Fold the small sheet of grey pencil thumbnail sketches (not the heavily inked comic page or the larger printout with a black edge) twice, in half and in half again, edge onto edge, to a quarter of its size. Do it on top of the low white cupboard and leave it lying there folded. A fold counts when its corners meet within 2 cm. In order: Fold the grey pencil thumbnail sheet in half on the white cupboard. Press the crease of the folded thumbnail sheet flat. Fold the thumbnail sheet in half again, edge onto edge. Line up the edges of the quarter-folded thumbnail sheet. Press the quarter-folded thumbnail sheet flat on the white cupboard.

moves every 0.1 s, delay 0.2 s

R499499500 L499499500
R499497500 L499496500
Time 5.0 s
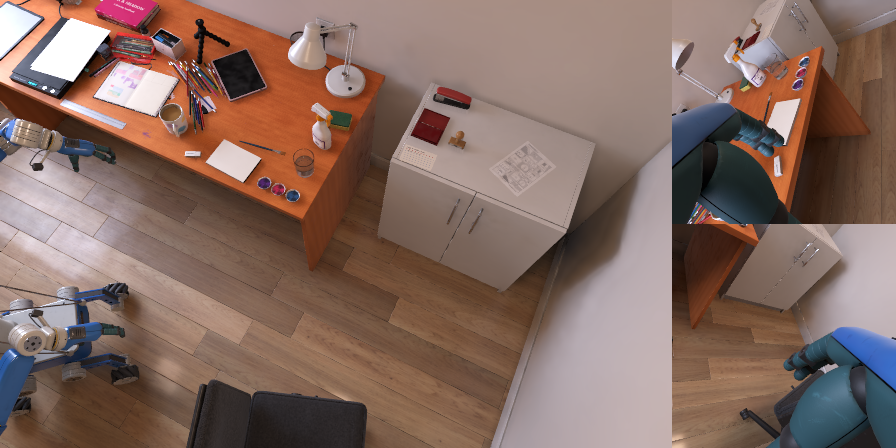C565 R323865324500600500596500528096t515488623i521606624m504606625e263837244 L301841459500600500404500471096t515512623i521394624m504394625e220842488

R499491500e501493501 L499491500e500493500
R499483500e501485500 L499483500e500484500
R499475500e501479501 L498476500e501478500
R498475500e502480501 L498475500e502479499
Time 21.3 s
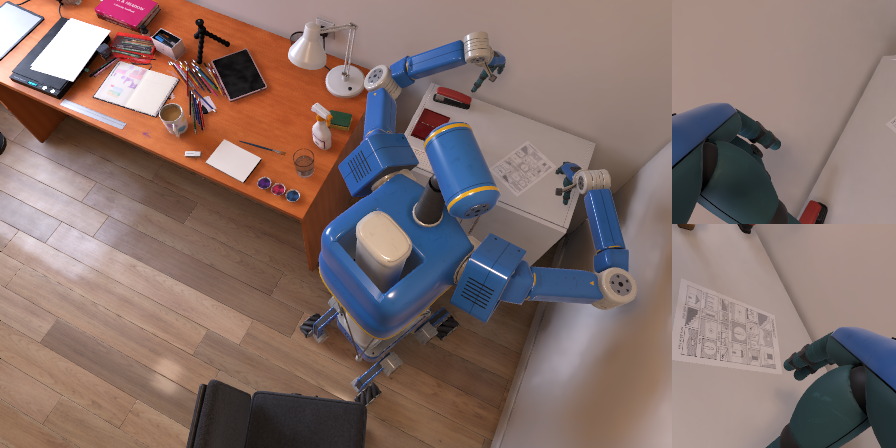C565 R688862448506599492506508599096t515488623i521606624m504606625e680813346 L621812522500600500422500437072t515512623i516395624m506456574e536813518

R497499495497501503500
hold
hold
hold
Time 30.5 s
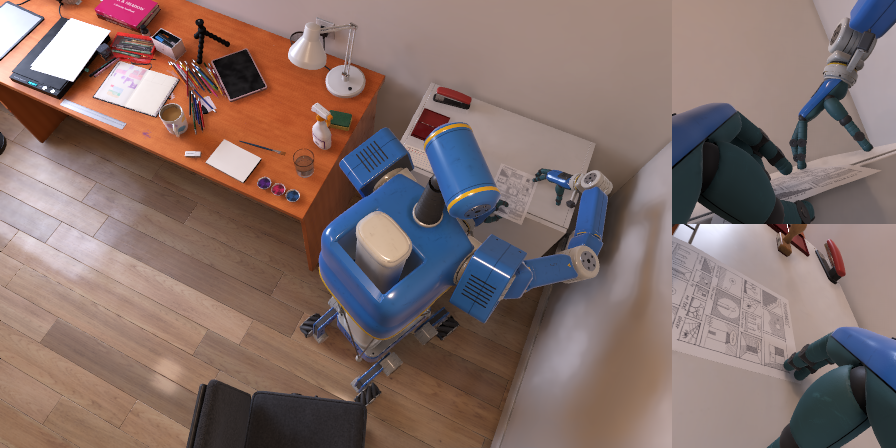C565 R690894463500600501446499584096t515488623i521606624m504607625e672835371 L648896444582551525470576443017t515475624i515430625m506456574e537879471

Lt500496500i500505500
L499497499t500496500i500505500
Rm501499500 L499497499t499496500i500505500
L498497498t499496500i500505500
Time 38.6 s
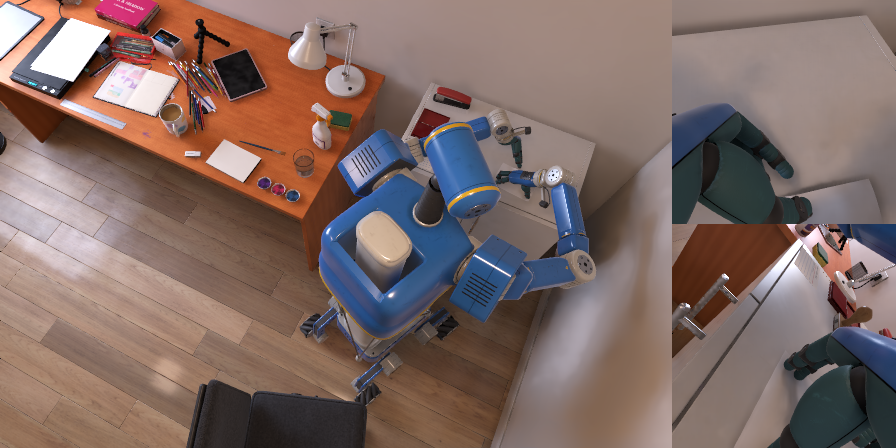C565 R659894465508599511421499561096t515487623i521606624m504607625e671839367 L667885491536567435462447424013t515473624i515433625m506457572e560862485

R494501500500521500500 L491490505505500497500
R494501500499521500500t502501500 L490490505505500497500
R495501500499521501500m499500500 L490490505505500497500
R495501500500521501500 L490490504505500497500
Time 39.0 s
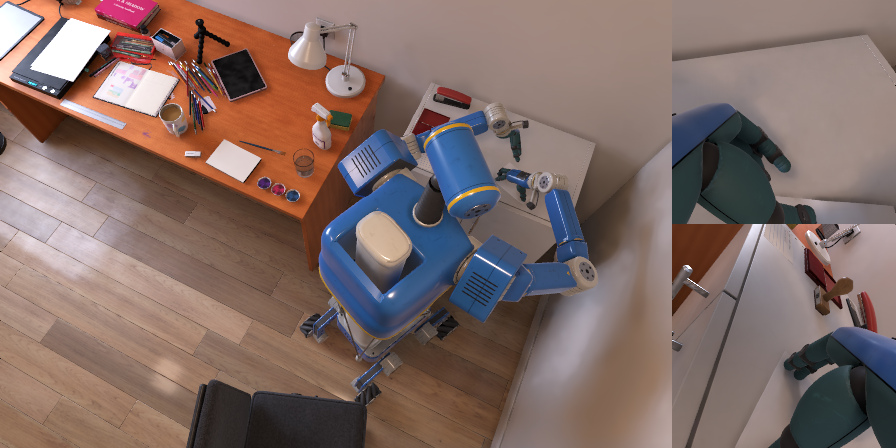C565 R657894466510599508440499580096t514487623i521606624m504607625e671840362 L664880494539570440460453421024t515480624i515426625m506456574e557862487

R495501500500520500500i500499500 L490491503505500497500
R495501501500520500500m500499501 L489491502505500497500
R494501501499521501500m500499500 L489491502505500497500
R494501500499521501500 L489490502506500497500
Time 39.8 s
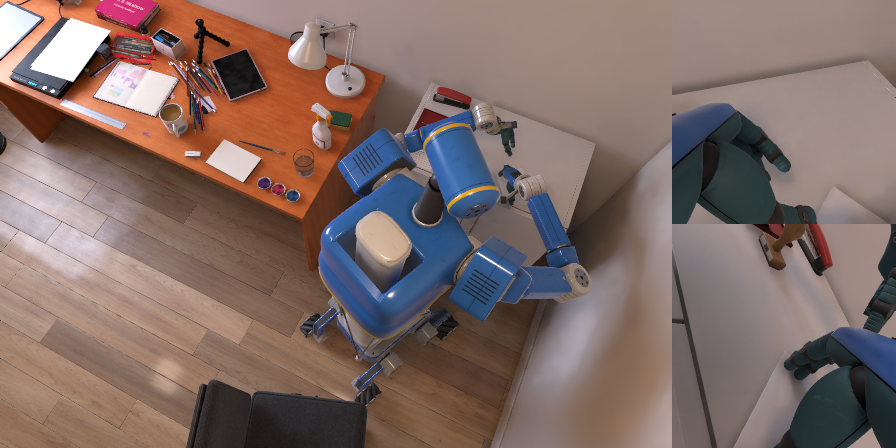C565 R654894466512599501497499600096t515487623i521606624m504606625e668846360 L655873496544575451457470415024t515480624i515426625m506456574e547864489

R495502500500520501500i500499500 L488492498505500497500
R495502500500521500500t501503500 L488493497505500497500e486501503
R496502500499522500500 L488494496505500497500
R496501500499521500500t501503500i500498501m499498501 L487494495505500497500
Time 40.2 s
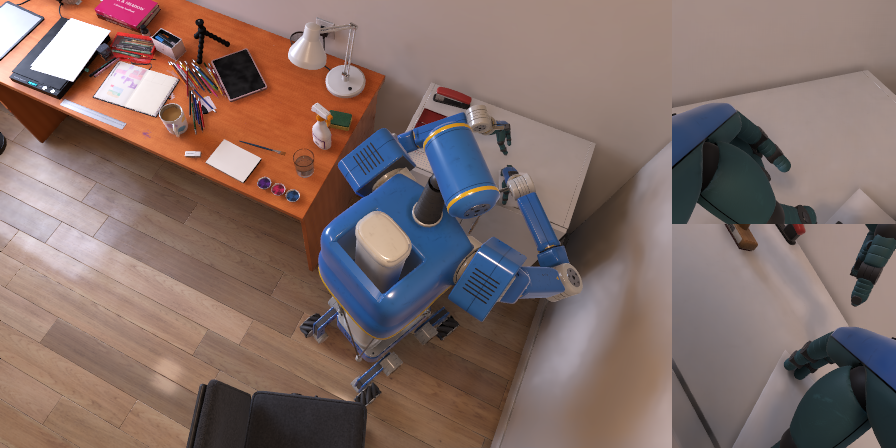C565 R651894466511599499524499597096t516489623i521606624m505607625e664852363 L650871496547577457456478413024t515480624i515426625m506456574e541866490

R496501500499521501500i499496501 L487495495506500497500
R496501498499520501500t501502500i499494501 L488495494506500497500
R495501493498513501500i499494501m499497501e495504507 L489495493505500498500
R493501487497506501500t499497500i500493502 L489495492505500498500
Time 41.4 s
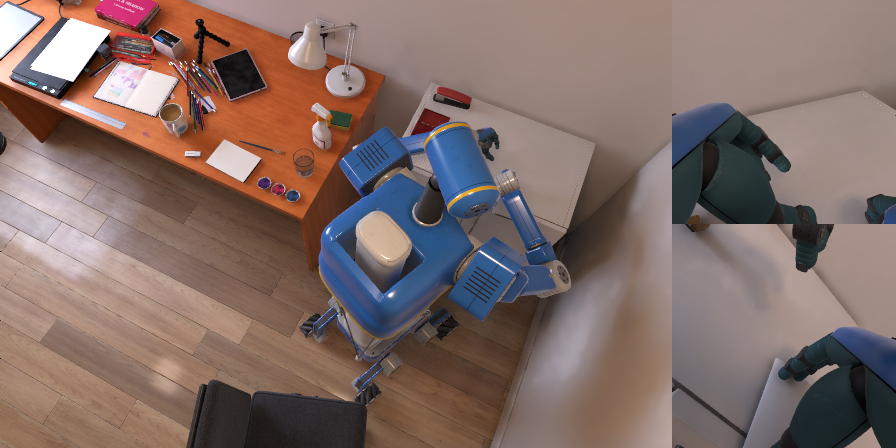C565 R647887460507599491552504586096t515487623i521595627m504606626e661855367 L637868488556579474455502411024t515480624i515426625m506456574e525870485

hold
L500499499
Ri500501500
hold
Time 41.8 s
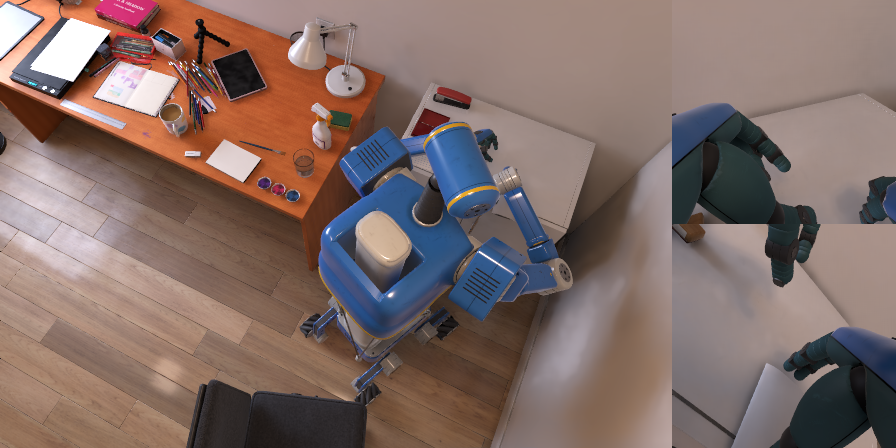C565 R647885460507599491552504585096t515487623i521605624m504606625e661854368 L637868487556579474455503411024t515480624i515426625m506456574e524871485

hold
L499498498
hold
hold
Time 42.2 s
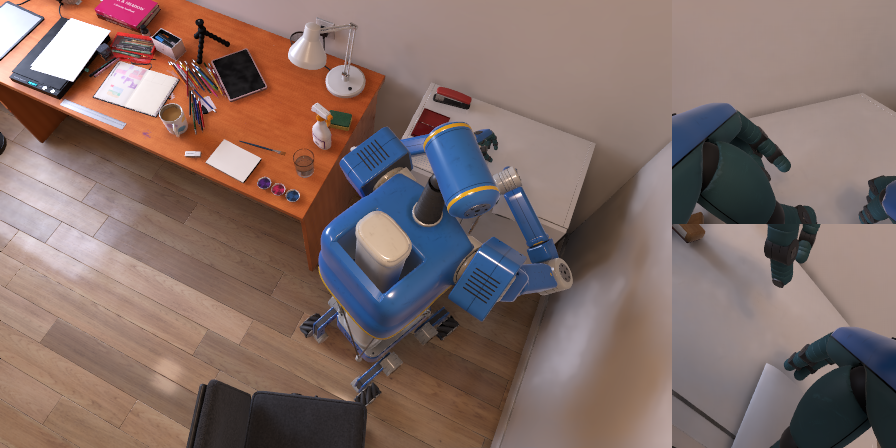C565 R647885460507599491552504585096t515487623i521606624m504606625e661854368 L636867487556579474455503411024t515480624i515426625m506456574e524871485

hold
Rm500499500
Ri498500500m500485500
Ri496500500m500453485
Ri495500499m501445465
Rm502459454
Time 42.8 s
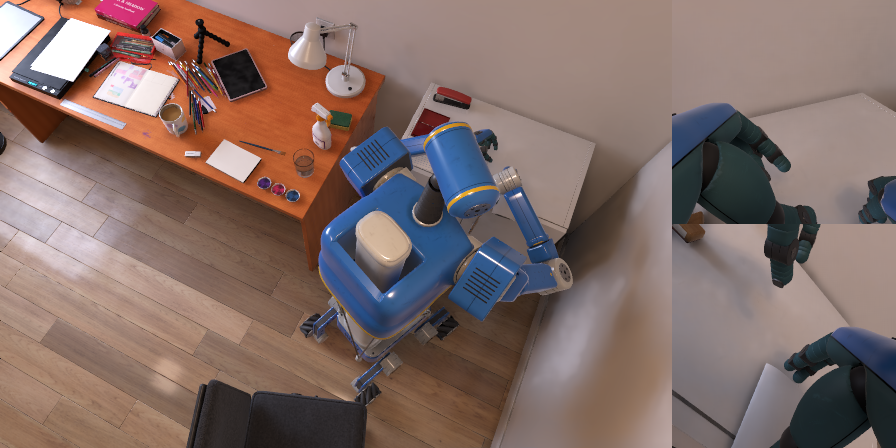C565 R647885460507599491552504585093t515487623i519606624m504585623e661854368 L636867487556579474455503411024t515480624i515426625m506456574e524871485

Rm502483465
hold
hold
hold
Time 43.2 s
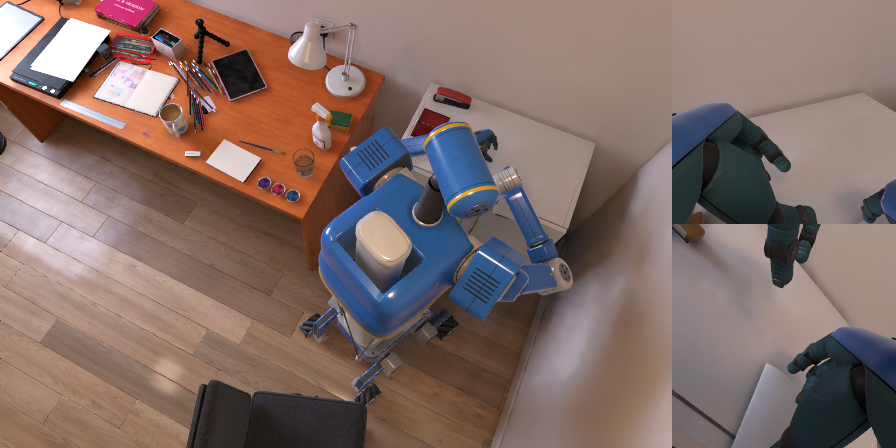C565 R647885460507599491552504585072t515487623i516606623m506544575e661854368 L636867487556579474455503411024t515480624i515426625m506456574e524871485

Rm500500499
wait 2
Le500497505
Le498491512
Le497485518
R500498499500499501500 L499500498501500500500e496486516
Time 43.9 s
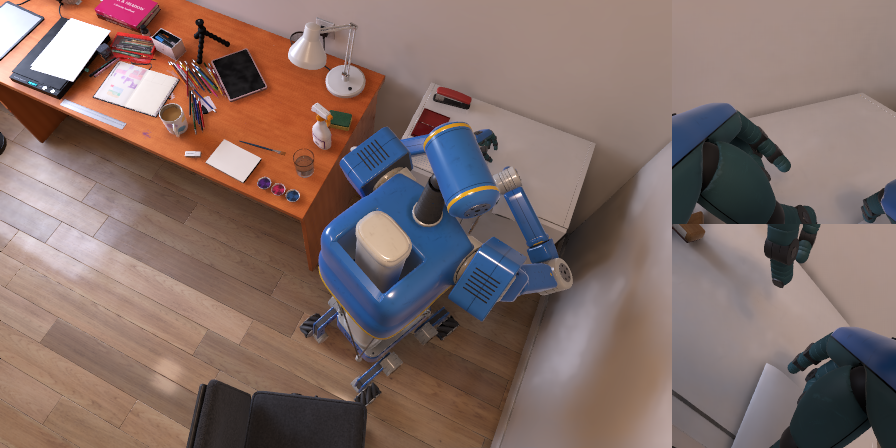C565 R647885460507599491552504585072t515488623i516606623m506544574e661854368 L636867487556579474455503411024t515480624i515426625m506456574e524869487

R505497498499493502500 L497507490506500497500e492501498
R512495496499487504500 L495514482511500494500e486514482
R515494495499483505500 L493516475513500493500
R516494494500482505500 L492514473513500493500
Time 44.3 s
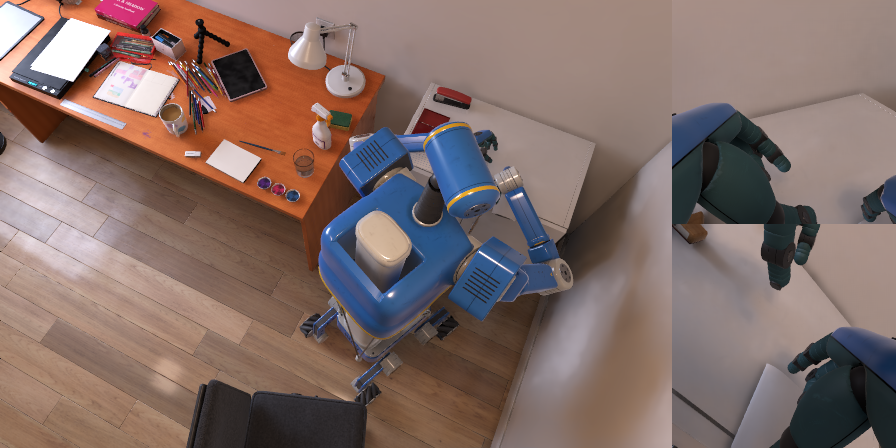C565 R648884460506599490546506588072t515488623i516606623m506544574e663853366 L636870485558578478455509411024t515480624i515426625m506456574e520869487

R516496496500482505500 L492511472513500493500
R516496497499483505500 L492510471514500492500
R515497498499483505500 L493508471514500492500
R515497497499483505500 L493507471513500492500e487511474
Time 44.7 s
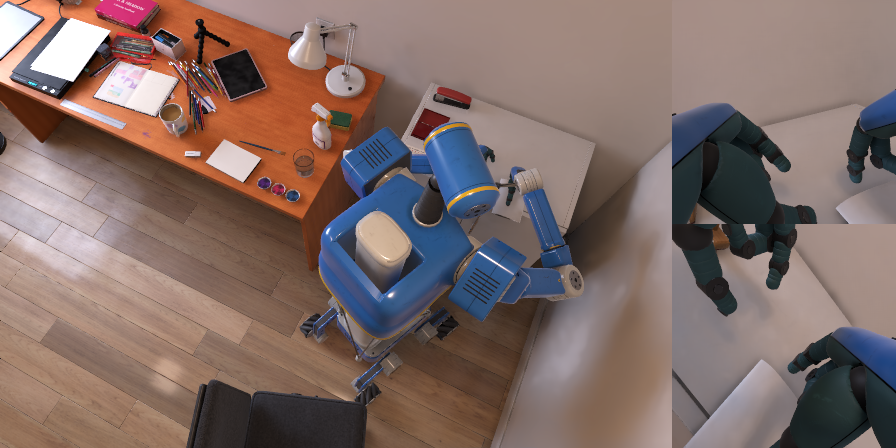C565 R655883459501599490522509597072t515488623i516606623m506544574e667848360 L634875475565575493457530415024t515480624i515426625m506456574e514875476

R516498497499483504500 L493506471513500493500e489509475
R517498498500482504500 L494506470514500493500e490509475
R516498499500482505500 L495505470514500492500e492509475
R516499499499483505500 L495505470514500492500e493507476
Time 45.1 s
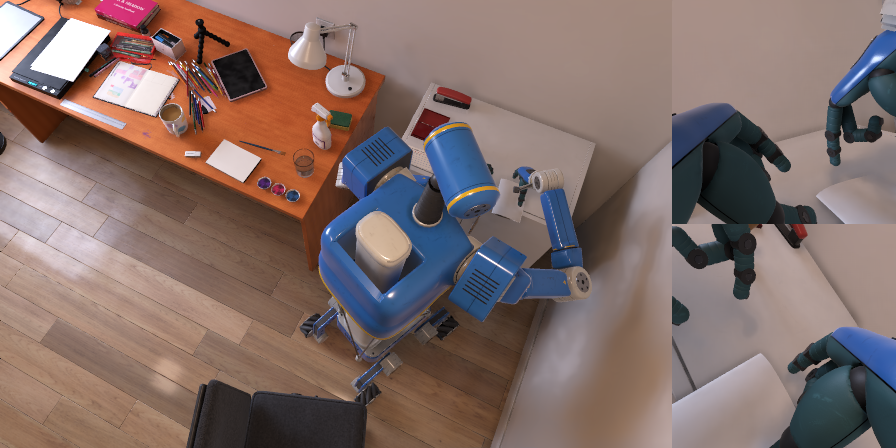C565 R661882458497599488497512599072t515488623i516606623m506544574e670844359 L632878463572569507461550423024t515480624i515426625m506456574e509880465

R516499499499483504500 L496505470513500492500e495506478
R516500499499482504500 L497505470513500493500e499505481
R515500500499482505500 L499506471512500494500
R515500500499483505500 L501507472510500494500
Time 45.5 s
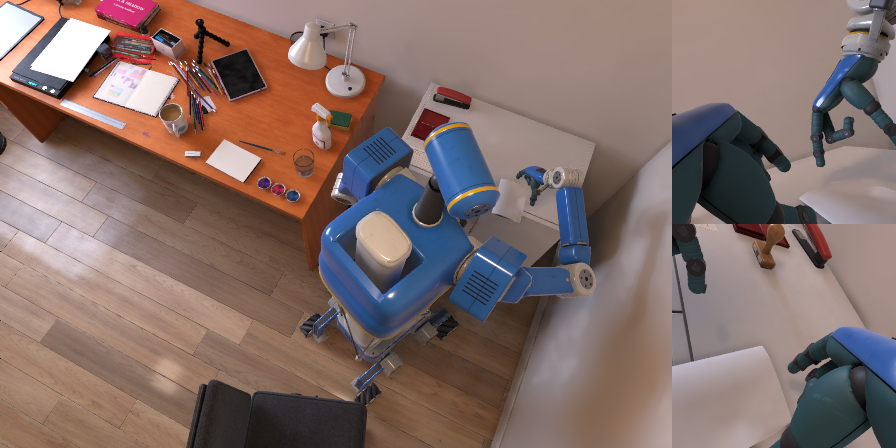C565 R668882458494599486472512595072t515488623i516606623m506544574e671841363 L631881451579558520467567434024t515480624i515426625m506456574e507882456

R515501500499483504500 L503508473506500496500
R515501500499482504500 L505510474
R515501500499482504500 L509513478
R515501501499482504500 L512517483e518504495
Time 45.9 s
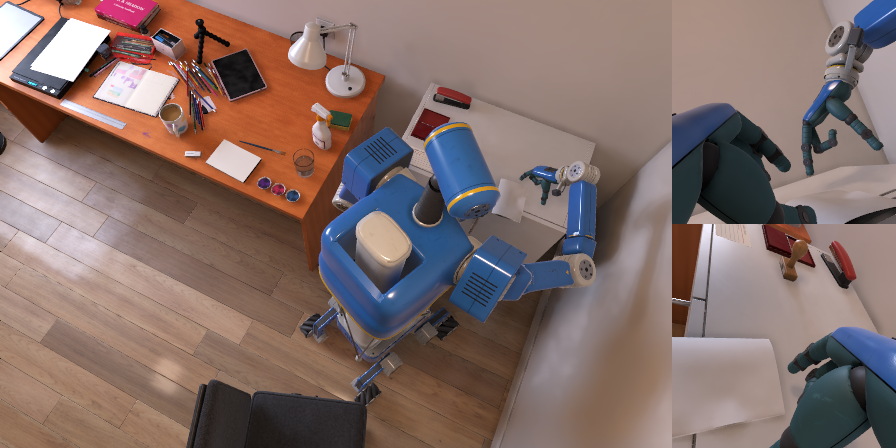C565 R674883458491598482449511585072t515488623i516606623m506544574e670838371 L632884440582550526471577443024t515480624i515426625m506456574e511885449

R515502501499483504500 L514520490e517503496
R514501501499484504500 L514519496e514503495
R509500500499489502500 L509513499
hold
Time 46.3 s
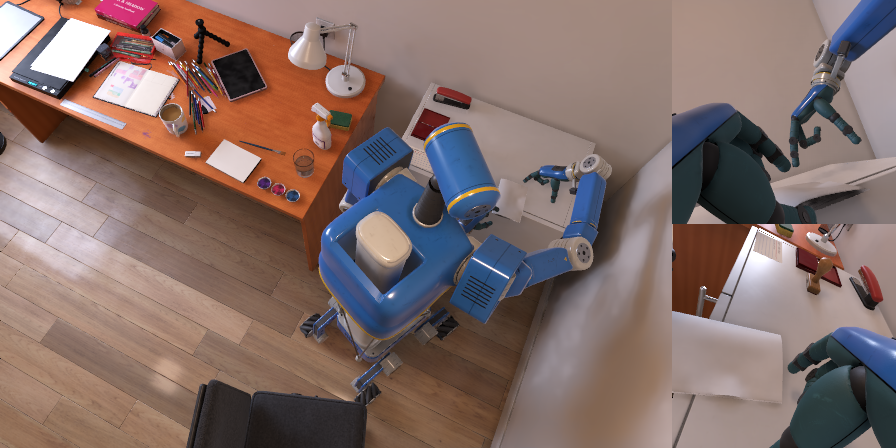C565 R681884458489597479429507570072t515488623i516606623m506544574e668832384 L638891435582550526471577443024t515480624i515426625m506456574e517886446

hold
hold
hold
hold
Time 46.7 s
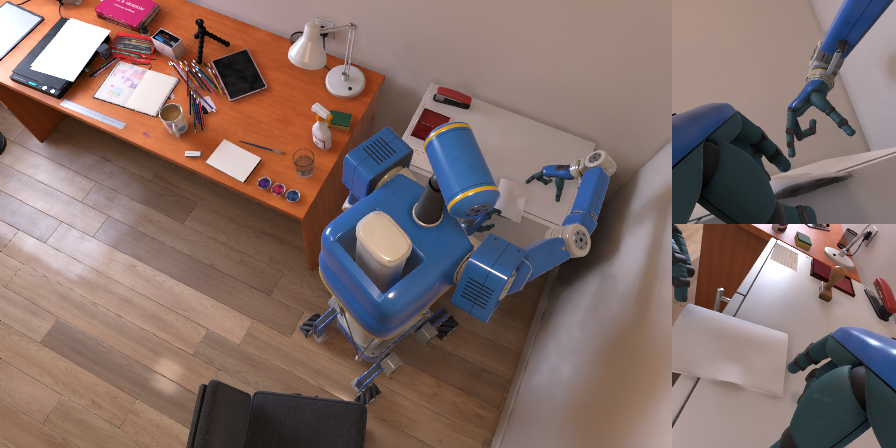C565 R682884458489597477424507565072t515488623i516606623m506544574e667831387 L639894434582551526471577443024t515480624i515426625m506456574e518886446

hold
L499499501
hold
hold
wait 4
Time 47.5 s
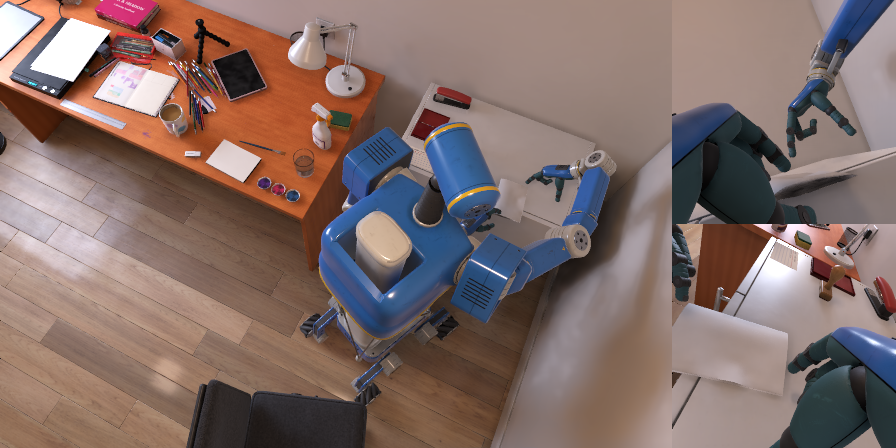C565 R682884458489597477424507565072t515488623i516606623m506544574e667831387 L639894435582551526471577443024t515480624i515426625m506456574e518886446

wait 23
R496503498498507503500 L513503501500494500500
R493508497496513506500 L526506503500489500500
R492511496495516507500 L526504507500490500500
R493511496495516506500 L517501511
R494511497497510504500 L511499515
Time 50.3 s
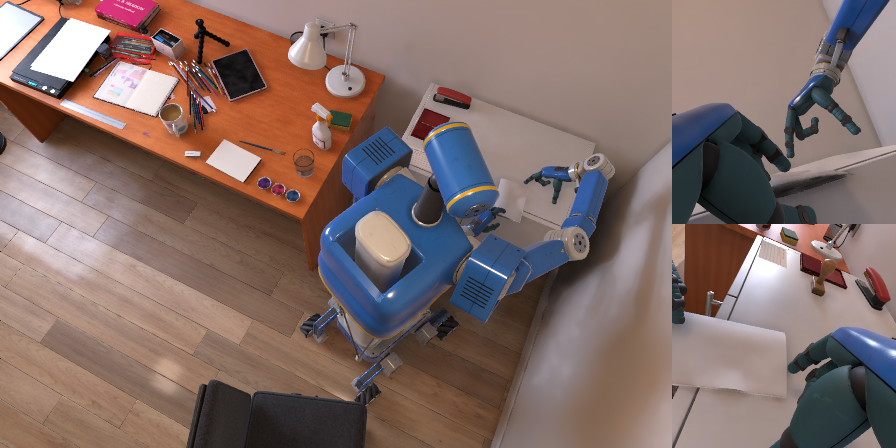C565 R680887458480595475434506575072t515488623i516606623m506544574e667834384 L647896437579550535477577440024t515480624i515426625m506456574e527887440

R496511499499504501500 L509498515t500494500i500504500
R497512500 L505498510
R499511500 L501498502i500504500
R499507500 L498497498t500496500i500504500
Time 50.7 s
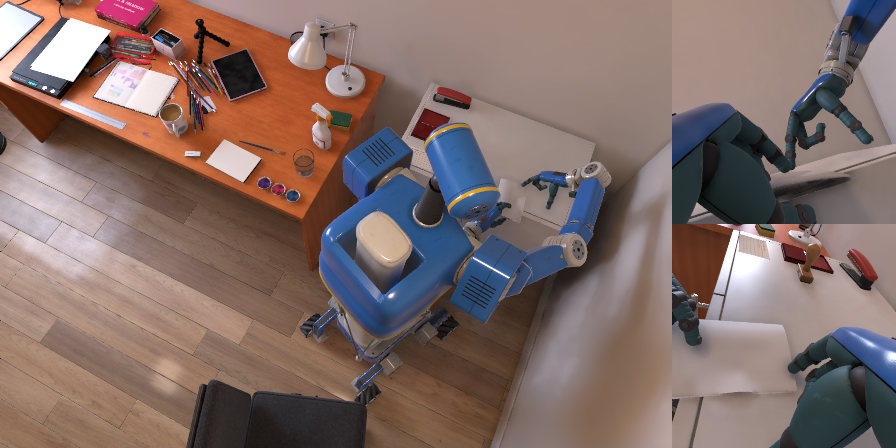C565 R678893457475593474441506580072t515488623i516606623m506544574e666838383 L651896442579551535478577440018t515475624i515429625m506456574e530887442

Lt500496500i500504500
L499497499t500496500i500504500
L499497499t500496500i500504500
Ri498499500 L499497499t500496500i500504500
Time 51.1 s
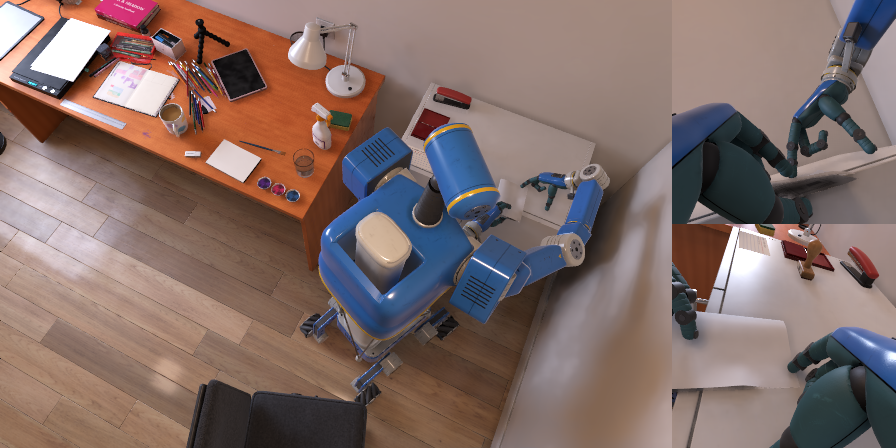C565 R679894457474593475441505581073t515488623i516606623m506544574e666838383 L651895442579551535478577440011t515471624i515434625m507456574e530887442

L498497499t500496500i500504500
L499497499t500496500i500505500
Ri498498500 L499497499t500496500i500505500
Ri498496501 L499497498t500496500i501505500
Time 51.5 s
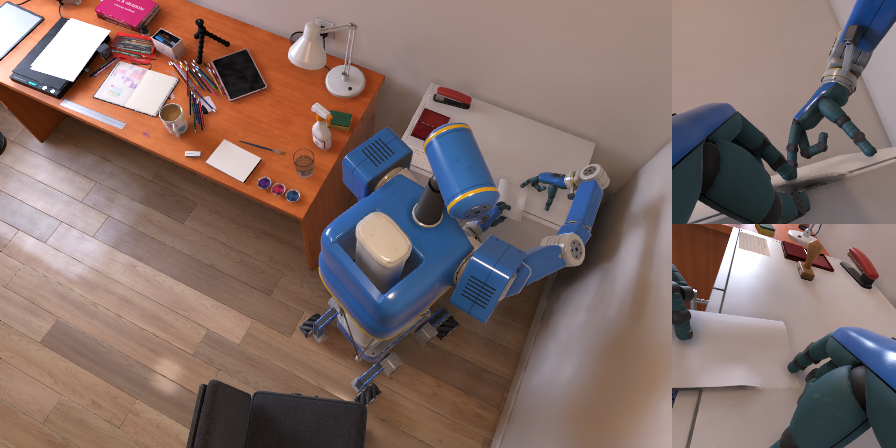C565 R678894457474593475441505581072t515488623i516606623m506544574e666838383 L650894441579551535478577440004t515466624i515439625m507456574e530887442

Ri498495501 Lt500496500i501505500
Ri498492502 L499497499t500496500i501505500
Ri498491503 L499497499t499496500i500505500
Ri499489503 Lt499496500i500505500
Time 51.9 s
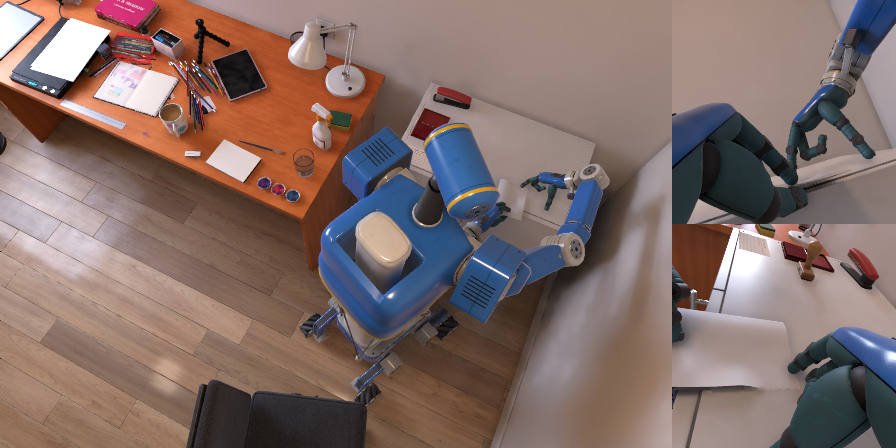C565 R678894457474593475441505580072t515488623i515605623m506544574e666838383 L650893440579551535478577440000t515462624i516444626m506456574e530887441

Ri499488503 Lt500495500i501506499
Ri499489502 Lt500494499i501507498
Ri499489502 Lt500494499i501507498
Lt501494498
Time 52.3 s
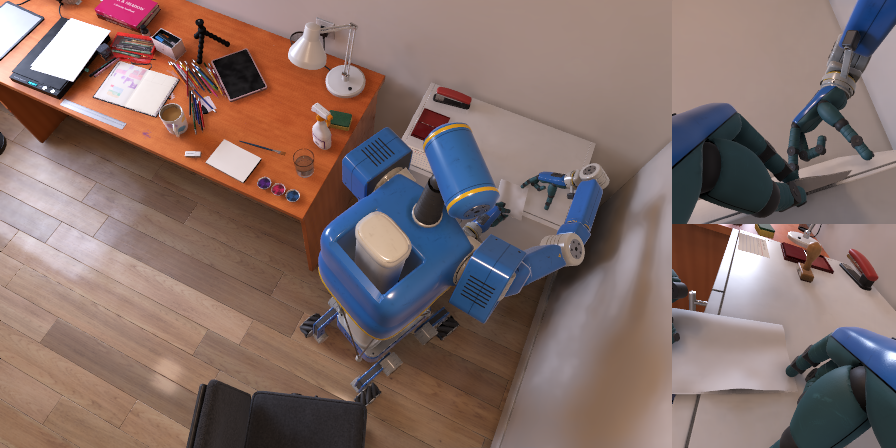C565 R678893458474593476441504581069t515488623i515599625m506544574e666838383 L650893440579551535478577440000t515460625i516446626m506456574e529887441

Lt501490496i502512496m500500497
Lt502486495i503515495
Lm500500497
Li502514495m500500497
Lm500500497
Lm500500497
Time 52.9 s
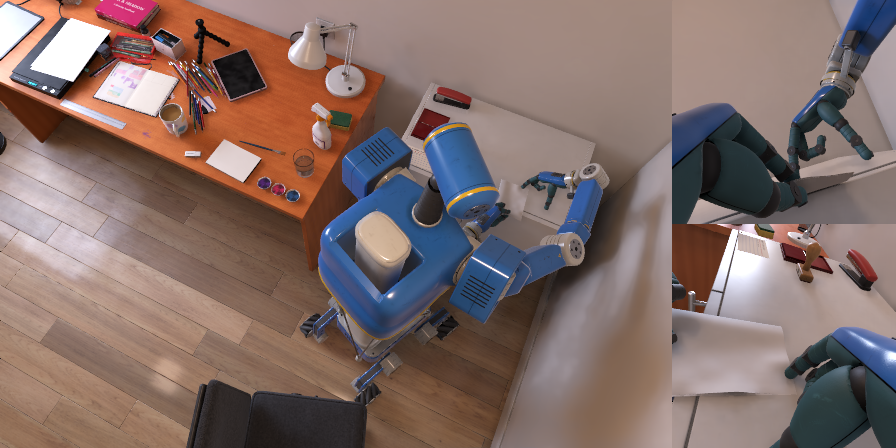C565 R678893458474593476441504581069t515487623i515598625m506544574e666838383 L650893440579551535478577440000t516462625i518447626m507456571e529887441

Lm500500497
Lt501484495m500500497
Lm500500497
Lm500500497
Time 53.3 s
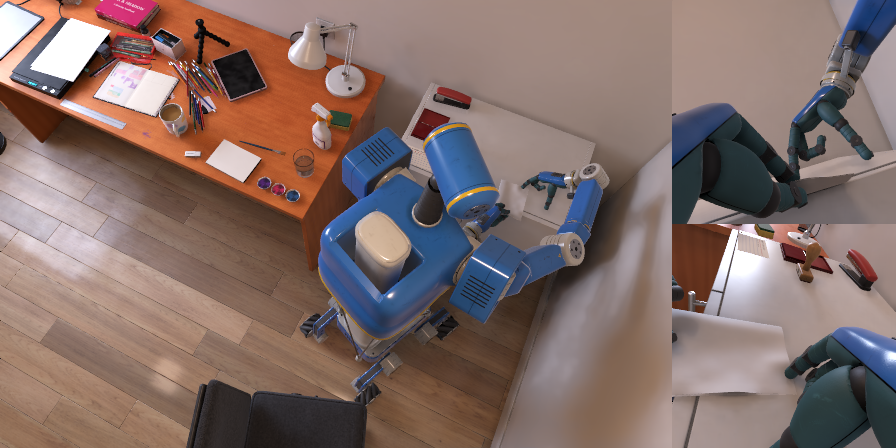C565 R678893458474593476441504581069t515487623i515598625m506544574e666838383 L650893440579551535478577440000t515462626i516448626m507456567e529887441

Lm500499498
Lm500499498
hold
hold
